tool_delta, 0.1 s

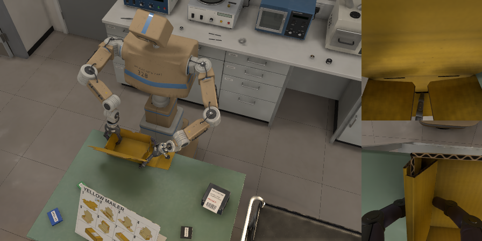R -387 1620 1080, -11 98 -14, 95 6 -29, 25, tips 0 -18 146, 0 23 147. L -195 1636 1016, -72 65 22, -29 0 -96, 126, tips 0 101 127, 0 -99 131. Base. Camera 2506, 1 79 61, 100 -1 0

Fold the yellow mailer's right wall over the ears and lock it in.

R500500500500500500506t500494500i500502500 L499500499t500488510i500513508
